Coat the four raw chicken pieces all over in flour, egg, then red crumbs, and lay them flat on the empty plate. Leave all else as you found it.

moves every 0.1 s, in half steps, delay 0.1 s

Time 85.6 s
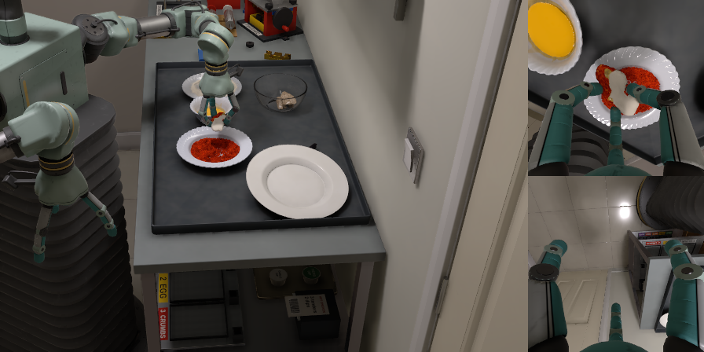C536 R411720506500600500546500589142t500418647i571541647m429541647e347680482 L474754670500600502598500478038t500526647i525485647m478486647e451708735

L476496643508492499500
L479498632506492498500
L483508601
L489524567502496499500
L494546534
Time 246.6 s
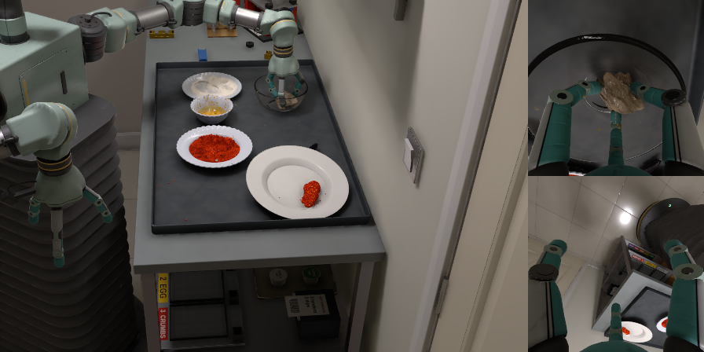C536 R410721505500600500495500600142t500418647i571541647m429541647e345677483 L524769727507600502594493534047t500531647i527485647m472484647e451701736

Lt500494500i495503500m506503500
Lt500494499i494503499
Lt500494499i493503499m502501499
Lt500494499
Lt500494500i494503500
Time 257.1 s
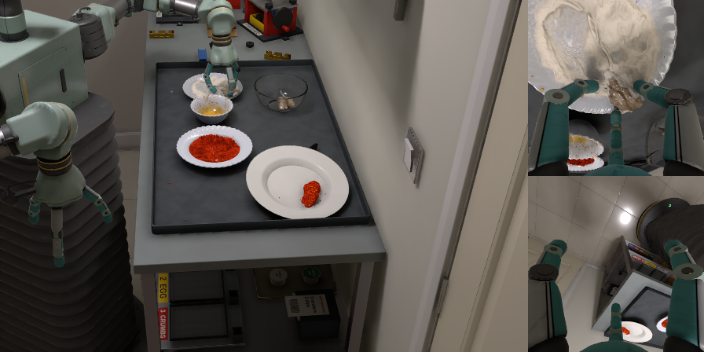C536 R410721505500600500495500600142t500418647i571541647m429541647e345676482 L478770738507599489561504579056t500536647i531482647m469482647e405702758

L497506503t500495500i495503500m504502500
L497506505t500495500i495503500m504502500
L499506504t500495500i495503500
Lt500495500i495503500m503502501
Lt500494500i495503500m503502501
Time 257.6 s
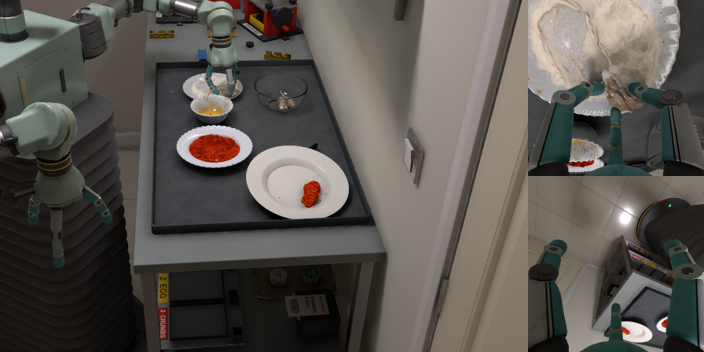C536 R410721505500600500495500600142t500418647i571541647m429541647e345676482 L478771738508599489561504579039t500528647i524486647m476485646e405702758

L498504501t500494500i495503500
Lt500499499i494503499m503503500
Li494504499m503503500
Li494504499m503503500
Li494504499
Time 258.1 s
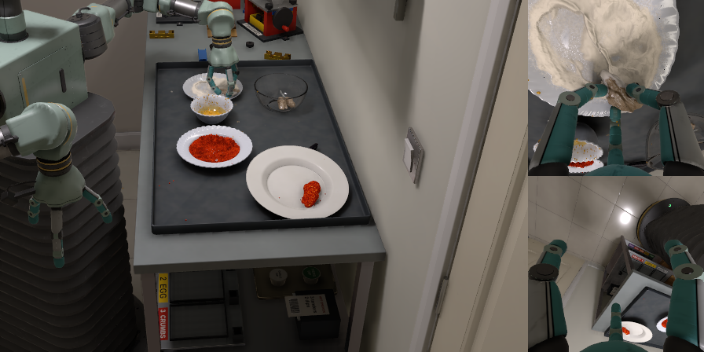C536 R410721505500600500495500600142t500418647i571541647m429541647e345676482 L478771738508599489561504580032t500526647i519489647m479487646e405702758

Li494504499m503503500
Lt500499500i493504499
Li493504499m503503500
Li493504499m499500500
Lt500496499i494504497m503502499
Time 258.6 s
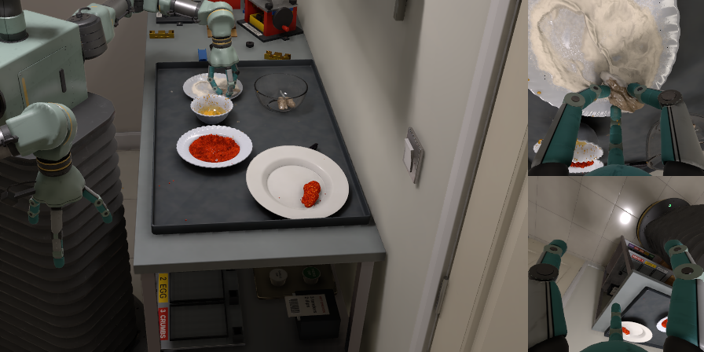C536 R410721505500600500495500600142t500418647i571541647m429541647e345676482 L478771738508599489561504580029t500528647i515491648m480488647e405702758

Lt500492498i490506495m508505497
hold
Li492505495
Li492505495
hold
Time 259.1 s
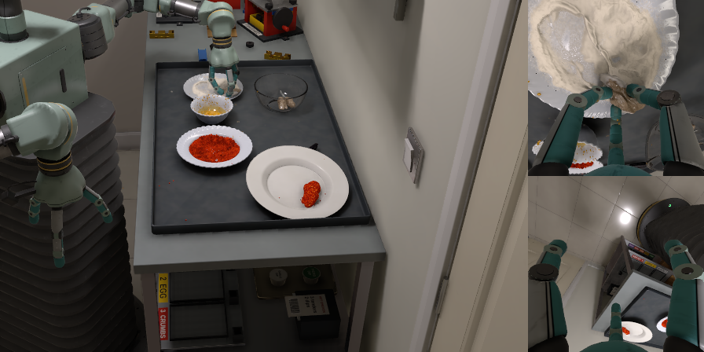C536 R410721505500600500495500600142t500418647i571541647m429541647e345676482 L479771738508599490560503580024t500526647i512493647m482489646e405702758

Le500514500
L499500496500498500500
L502496493501494497500
L506492485499492492500
L509490482495488485500
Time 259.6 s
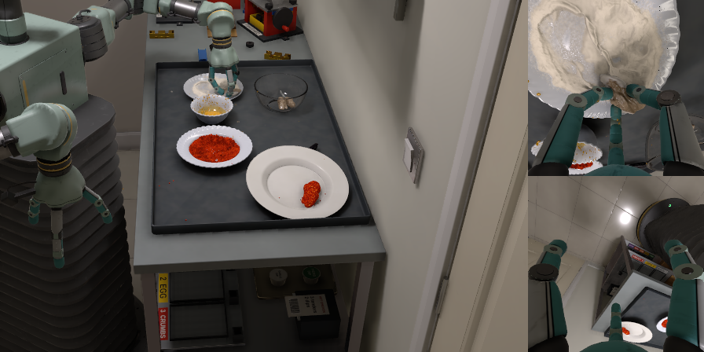C536 R410721505500600500495500600142t500418647i571541647m429541647e346677483 L479771738509599490560503580023t500525647i511493646m482490646e405704758

L507490483494490483500t500496498i496502497m504502498
Lt500501499i506497500m498498500
Lt500507500i516491501m491494501
Lt500507500i516491500m490494500
Lt500506500i514492500m490495500
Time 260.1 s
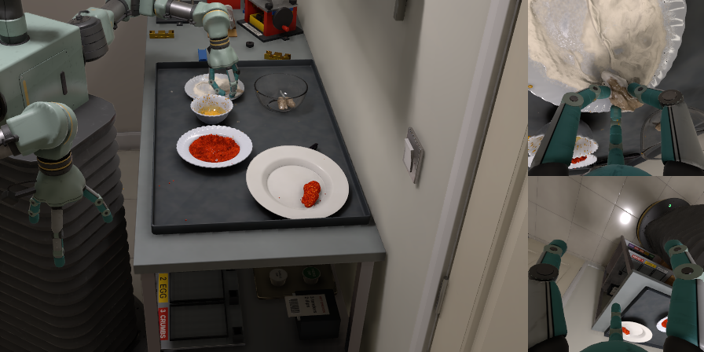C536 R410720505500600500495500600142t500418647i571541647m429541647e346677483 L480770735517598488555500583033t500529647i517490647m478487647e402706758

Lt500503500i507496500m495498500
Lt500501500
hold
hold
hold
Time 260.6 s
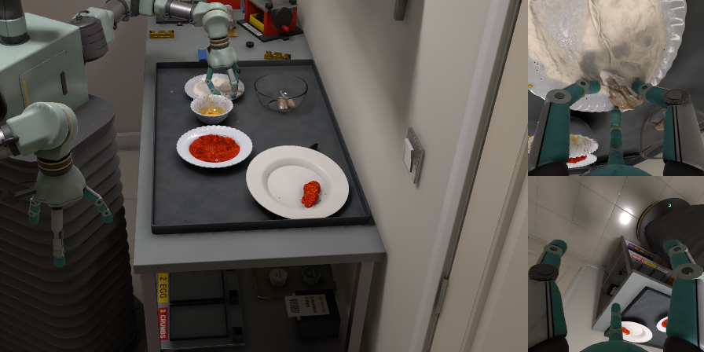C536 R410721505500600500495500600142t500418647i571541647m429541647e346677483 L480770735518598488555500583052t500534647i530483647m471483646e402706758

hold
L498498501
hold
hold
L498498501
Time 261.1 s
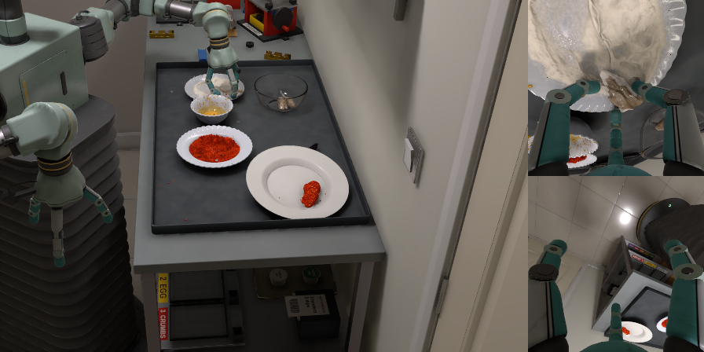C536 R410721505500600500495500600142t500418647i571541647m429541647e346677483 L480770735518598488555500583052t500534647i530483647m471483647e402706758

hold
L501486497503500503500
L506468494505500509500
L514450485513500519500
L524442477518500530500
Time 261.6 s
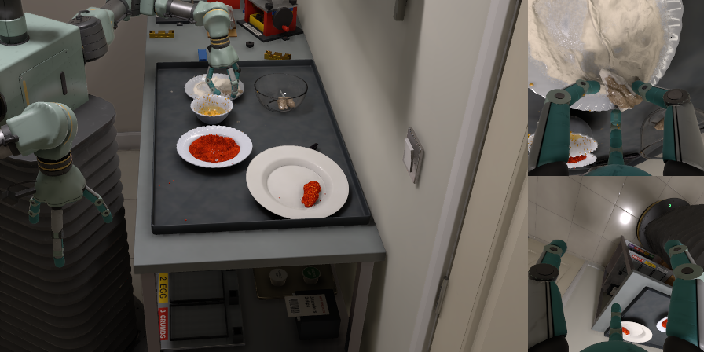C536 R410720505500600500495500600142t500418647i571541647m429541647e346677483 L481769735516598489555500583052t500534647i530483647m470483647e403705758

L523452473518500530500
L516470480513500521500
hold
hold
L496494501
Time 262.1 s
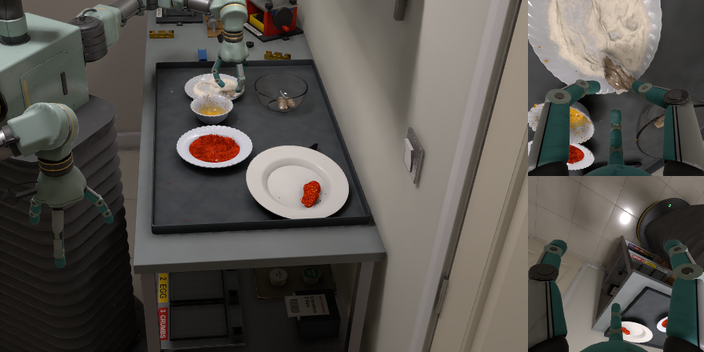C536 R411721505500600500495500600142t500418647i571541647m429541647e346677483 L484761732500600499555500583052t500534647i530483647m470483647e417699755

hold
hold
hold
hold
hold
